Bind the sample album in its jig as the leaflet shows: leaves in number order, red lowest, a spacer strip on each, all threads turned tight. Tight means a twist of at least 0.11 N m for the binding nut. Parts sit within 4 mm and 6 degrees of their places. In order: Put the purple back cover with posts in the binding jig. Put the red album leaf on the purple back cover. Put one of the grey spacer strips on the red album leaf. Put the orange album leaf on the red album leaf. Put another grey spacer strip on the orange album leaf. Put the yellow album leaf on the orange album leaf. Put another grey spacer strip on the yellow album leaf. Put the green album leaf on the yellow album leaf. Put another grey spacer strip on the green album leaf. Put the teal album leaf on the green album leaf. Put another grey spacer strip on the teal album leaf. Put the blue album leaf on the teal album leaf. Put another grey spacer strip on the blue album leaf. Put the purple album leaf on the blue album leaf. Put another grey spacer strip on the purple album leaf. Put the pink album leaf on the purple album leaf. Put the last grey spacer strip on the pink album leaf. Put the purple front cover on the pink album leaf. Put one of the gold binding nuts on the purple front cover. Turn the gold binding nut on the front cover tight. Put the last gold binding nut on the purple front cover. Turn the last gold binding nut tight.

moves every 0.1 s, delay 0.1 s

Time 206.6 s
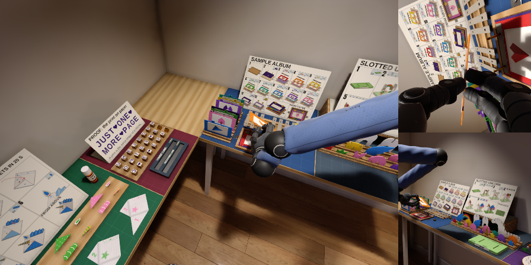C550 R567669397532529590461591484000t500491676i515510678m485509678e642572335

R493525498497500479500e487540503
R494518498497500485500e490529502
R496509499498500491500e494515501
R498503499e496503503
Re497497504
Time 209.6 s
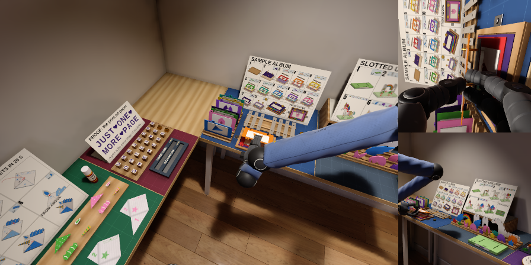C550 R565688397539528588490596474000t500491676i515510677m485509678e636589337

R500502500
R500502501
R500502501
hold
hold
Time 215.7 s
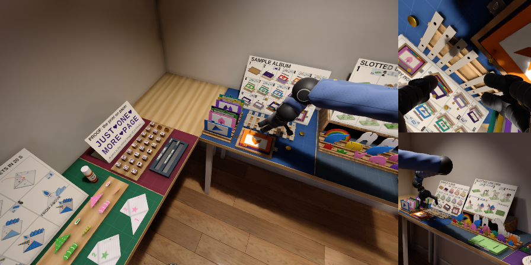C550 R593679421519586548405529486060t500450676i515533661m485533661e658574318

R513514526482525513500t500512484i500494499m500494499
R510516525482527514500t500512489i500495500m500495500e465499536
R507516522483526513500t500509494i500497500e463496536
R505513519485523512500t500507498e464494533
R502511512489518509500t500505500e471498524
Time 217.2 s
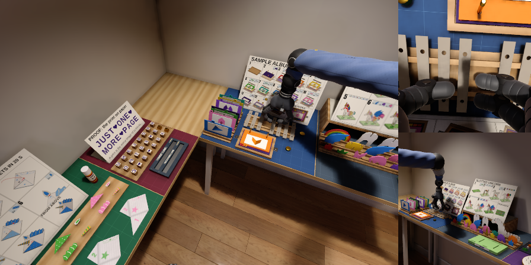C550 R600695436500600500409500543026t500475659i515523660m485524660e634571341

R500512499
R499512498
R498508499
R499503499
R499501499t500504501i500495500m500495500
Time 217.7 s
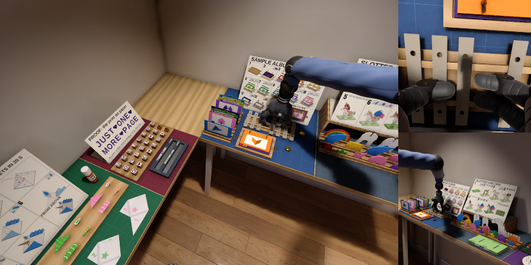C550 R600702437500600500410500543025t500476658i515523660m485524660e633575342

R499501499
Rt500503501i500494500m500495500
Rt500502501i500494500m500495500
Rt500502501i500494500m500495500
Rt500498501i500498500m500495500
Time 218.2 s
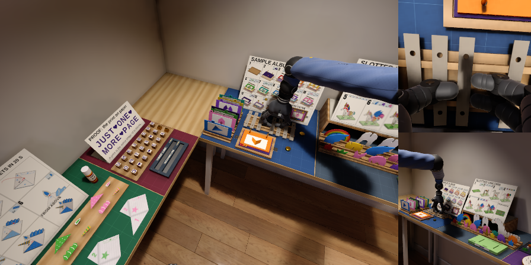C550 R600702437500600500410500543014t500481658i515516661m485517660e633575342

Rt500497501i500500499m500499500
Rt500501499i500498498
Rt500503499i500497498m500499499
Ri500497499
Rm500498499
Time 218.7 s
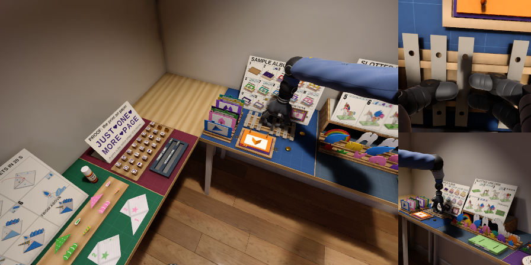C550 R600702437500600500409500543012t500480658i515515660m485515660e633575342

hold
hold
R499498499
R499496499
R499490499500498500500
R498484499500495500500
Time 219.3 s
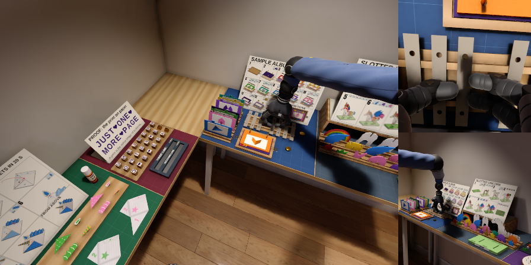C550 R600702436500600500409500542012t500480658i515515660m485515660e634574341

R495479498500489500500t500503499i500497499
R492476496500482500500
R487475493500474501500e500480503
R482476490500467501500e500481503
R477478486500466500500e500483501
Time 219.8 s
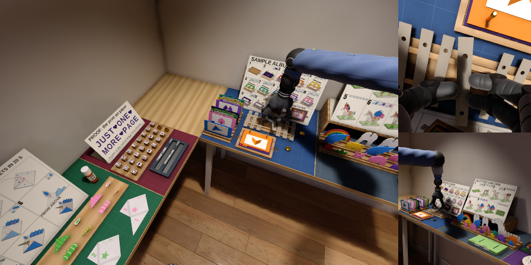C550 R595690435499600500400499509012t500480658i515515660m485515660e636564341

R474481483500467501500e501484499
R471484479500466501500
R470487476500465500500
R471495474500464500500
R475502474500464500500
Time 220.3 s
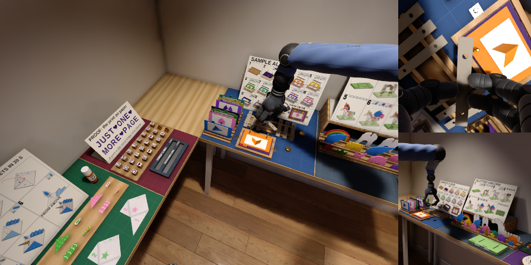C550 R581682424499600501416500445012t500480659i515515660m485515660e638556340

R481509476500467499500e498497502
R486513479499472499500e497499504
R491511485499480500500e497502502
R495508491499488500500
R498503495500494500500
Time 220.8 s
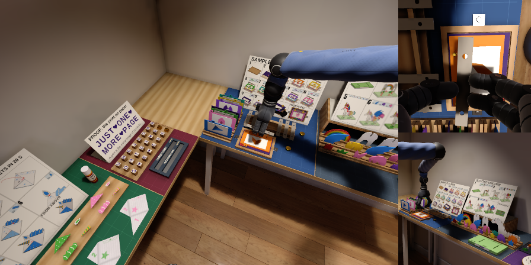C550 R573686414500600500455500411012t500480659i515515660m485515660e637553340

R499499498500498500500
hold
hold
R500499504
R502500508e494499505
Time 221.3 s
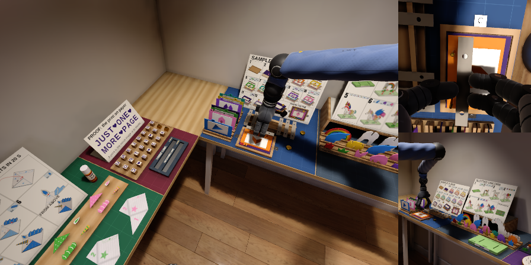C550 R573687414500600500458500409012t500480659i515515660m485515660e637553341

R504500509500501499500t500504498i500497500m500498500e493499506
R504500509e494502505
R502502505500500499500e496505504
R500500501
R499500499
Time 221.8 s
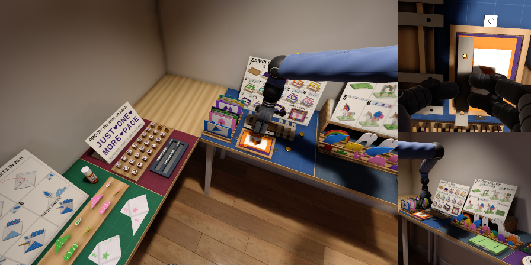C550 R575690418501600499457500410012t500480658i515515661m485515661e634554343

R499501499
R499503499
R499503499
R499504499
R499505499
